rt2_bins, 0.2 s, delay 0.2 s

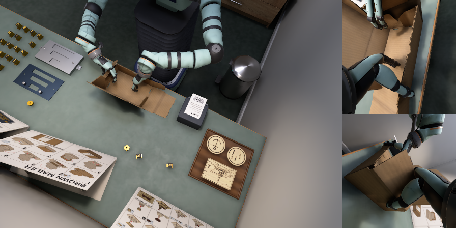R 606 -6 63, 36 27 -89, 7 95 32, 50, tips 11 3 104, 17 62 105, 4 69 105. L 536 141 33, -30 21 -93, -78 51 37, 77, tips 13 4 104, 18 -81 107, 3 -89 105. Base. Camera 977 441 1022, -34 -9 -93, -46 88 8

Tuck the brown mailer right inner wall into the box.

0 127 128 129 128 128 128 174 127 124 129 128 128 129 128 126 128 130 135 143 124 122 113 60 128 128 128 128 133 127 128 135 127 128 128 128
